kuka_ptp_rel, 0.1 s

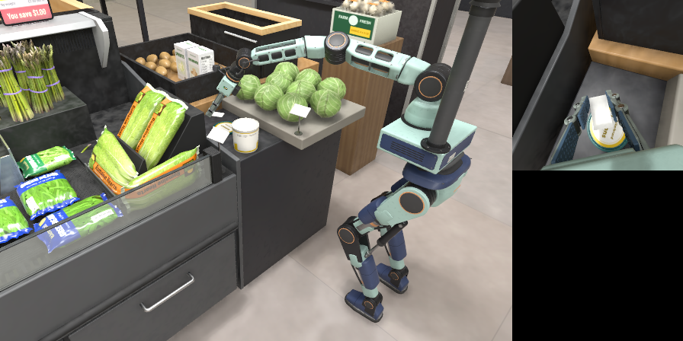R joints -10 78 56 42 116 -46 15, 766 400 889, 45 30 -84, 56 -83 0, 38. Torso joints 353. Camera -410 1216 1584, 60 -55 -58, -67 -74 0

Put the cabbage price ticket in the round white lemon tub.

PTP_REL {A1 0.64, A2 -2.13, A3 0.32, A4 2.27, A5 0.42, A6 -1.54, A7 1.20}
GRIP(35.7)
